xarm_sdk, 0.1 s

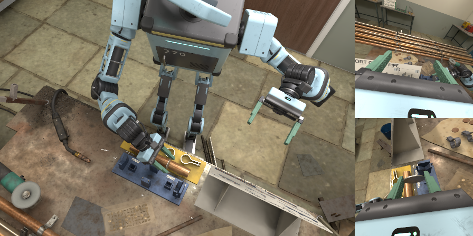R 541 20 145, 18 74 -64, 97 -24 0, 52. L 494 302 449, 89 -35 -29, -35 -93 3, 110. Base. Camera 949 58 1148, -53 -4 -85, -19 98 8
right.set_servo_cartesian([541.3, 19.6, 145.4, -179.8, -49.9, 75.8])
right.set_gripper_position(405)
left.set_servo_cartesian([494.1, 301.6, 449.4, 173.7, -73.2, -14.7])
left.set_gripper_position(850)
base.move(0.0, 0.0, 0.0)

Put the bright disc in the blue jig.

right.set_servo_cartesian([574.5, 60.1, 144.4, -180.3, -50.0, 75.7])
right.set_gripper_position(328)
left.set_servo_cartesian([494.1, 301.6, 449.4, 173.6, -73.2, -14.7])
base.move(-0.3, -0.1, 0.0)
